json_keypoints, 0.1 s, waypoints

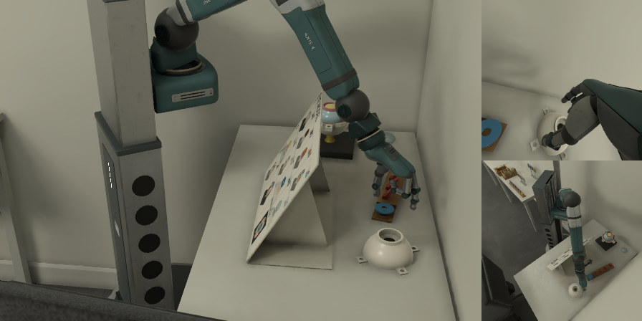R 382 -549 118, 3 1 -100, 44 -90 1, 51, tips 15 2 124, 15 92 125, 6 44 74. Base. Camera -426 -1558 887, 34 81 -47, 92 -40 -2
{"arm": {"points": [377.7, -550.0, 237.8, 366.3, -516.8, 117.6, 397.6, -580.6, 118.1], "thumb": [15.3, 1.8, 124.2], "index": [15.2, 92.1, 125.3], "middle": [5.9, 43.5, 74.1]}, "base": [0.0, 0.0, 0.000]}

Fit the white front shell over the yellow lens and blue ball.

{"arm": {"points": [356.3, -571.5, 229.9, 348.9, -537.9, 109.7, 376.0, -602.7, 110.4], "thumb": [15.2, 1.8, 124.3], "index": [15.1, 91.4, 124.8], "middle": [5.9, 43.5, 73.5]}, "base": [0.1, 0.0, 0.000]}
